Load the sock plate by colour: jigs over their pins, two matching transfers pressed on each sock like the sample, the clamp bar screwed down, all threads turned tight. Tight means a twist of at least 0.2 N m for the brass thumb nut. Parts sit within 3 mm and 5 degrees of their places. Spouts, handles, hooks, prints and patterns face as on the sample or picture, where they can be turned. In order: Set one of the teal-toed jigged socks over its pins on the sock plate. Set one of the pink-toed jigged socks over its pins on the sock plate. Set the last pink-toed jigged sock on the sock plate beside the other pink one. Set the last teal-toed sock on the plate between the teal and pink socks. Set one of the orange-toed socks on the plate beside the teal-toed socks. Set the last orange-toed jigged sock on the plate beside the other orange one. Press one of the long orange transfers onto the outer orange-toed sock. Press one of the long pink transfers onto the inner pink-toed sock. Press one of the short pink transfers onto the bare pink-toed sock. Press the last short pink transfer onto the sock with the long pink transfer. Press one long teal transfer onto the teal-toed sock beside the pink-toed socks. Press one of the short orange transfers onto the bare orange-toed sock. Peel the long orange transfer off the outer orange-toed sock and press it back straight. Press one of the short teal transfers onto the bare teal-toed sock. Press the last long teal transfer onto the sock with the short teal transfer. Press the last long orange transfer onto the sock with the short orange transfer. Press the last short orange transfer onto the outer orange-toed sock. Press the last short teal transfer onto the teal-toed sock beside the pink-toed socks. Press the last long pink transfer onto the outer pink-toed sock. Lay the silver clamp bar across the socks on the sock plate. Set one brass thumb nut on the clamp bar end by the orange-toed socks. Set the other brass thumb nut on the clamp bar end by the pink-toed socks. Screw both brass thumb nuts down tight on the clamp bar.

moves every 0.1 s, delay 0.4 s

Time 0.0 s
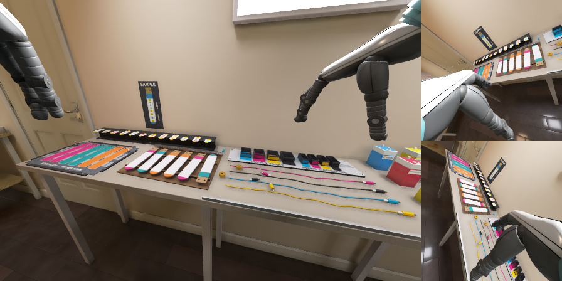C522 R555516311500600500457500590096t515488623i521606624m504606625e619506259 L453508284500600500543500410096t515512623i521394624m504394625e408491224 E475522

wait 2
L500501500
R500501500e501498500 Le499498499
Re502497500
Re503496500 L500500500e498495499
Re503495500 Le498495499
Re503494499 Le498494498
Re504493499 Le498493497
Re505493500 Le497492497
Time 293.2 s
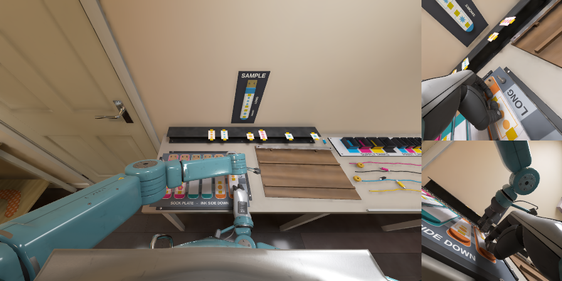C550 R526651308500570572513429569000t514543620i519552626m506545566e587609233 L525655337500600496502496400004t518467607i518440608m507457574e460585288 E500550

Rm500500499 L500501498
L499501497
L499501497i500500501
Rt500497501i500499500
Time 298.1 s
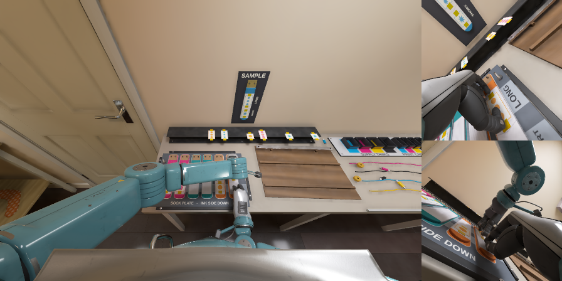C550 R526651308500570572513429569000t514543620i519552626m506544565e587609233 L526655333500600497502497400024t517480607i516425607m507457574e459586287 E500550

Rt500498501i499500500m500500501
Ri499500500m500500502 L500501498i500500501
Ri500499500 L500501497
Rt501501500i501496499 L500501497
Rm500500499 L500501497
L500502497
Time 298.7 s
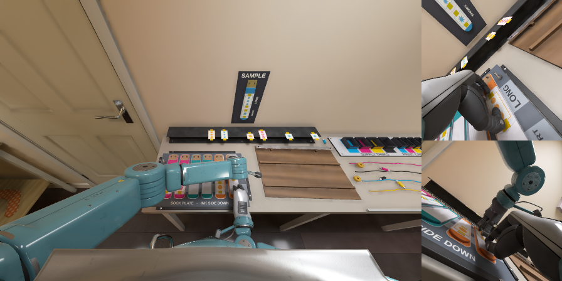C550 R526651308500570572513429569000t514542621i518553626m506544565e587609233 L526655333500600497502497400024t517480607i516425607m507457574e459586287 E500550

Rt501498501i499500500 L500502497i500502500
Rm500500501
Rm500500502 Li500503500
Rt501501500i501496499m500500501 Li500504500
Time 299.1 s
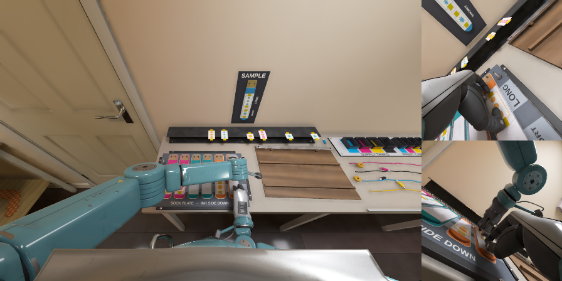C550 R526651308500570572513429569000t514543621i519552626m506544566e587609233 L526655332500600497502497400025t517480607i516424608m507457574e458587286 E500550

Rm500500499
hold
Rt500498500i499500500 L499502497i501505499
Ri499500500m500500501 L499501497
Li501506499
Rt501501500i501496499 L500500497
Rm500500499 L500499497i500507498
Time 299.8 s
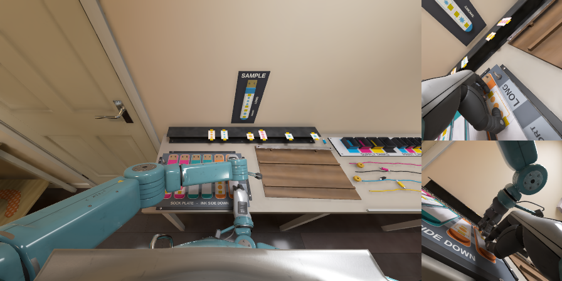C550 R526651308500570572513429569000t514543621i519552626m506544566e587608233 L526655332500600497502497400026t517481607i516423608m507457574e458587286 E500550

hold
Rt500498501i499500500 Li501508498
Ri499500500m500500501 Li501509497
hold
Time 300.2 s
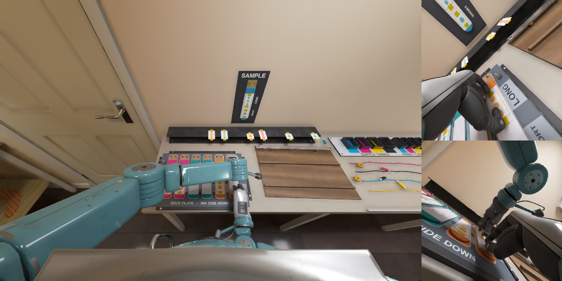C550 R526651308500570572513429569000t514543620i519552626m506544567e587608233 L525655331500600497502497400026t517481607i516423609m507457574e458587286 E500550

Rt500501500i501496499
Rm500500499 Li501510497
L500499497i501510496
Rt500498501i499499500
Rm500500501 L500499496
Li502510496
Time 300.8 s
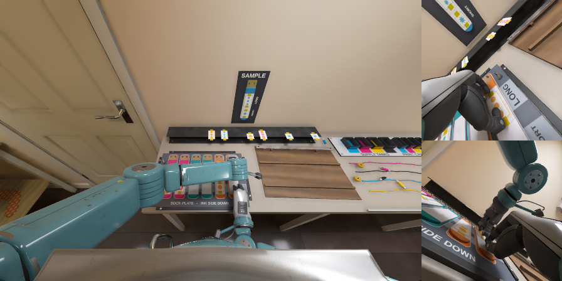C550 R526651308500570572513429569000t514543621i518553626m506544567e587609233 L525655331500600497502497400026t517481607i516423608m507457574e458587286 E500550

Rt500501499i500497499 L501499496
Rt500498500i500499500
L501499495i501510497
Rm500500501
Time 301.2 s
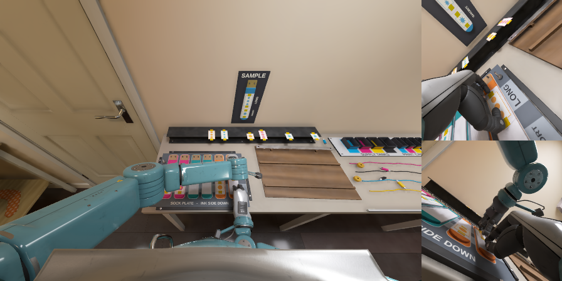C550 R526651308500570572513429569000t514542621i518552626m506544566e587608233 L525654332500600497502497400025t517481607i516424608m507457574e458586287 E500550

Rt500499500i501498499 Li501510497
Rt500501500i501496499m500500499
hold
Rm500500498
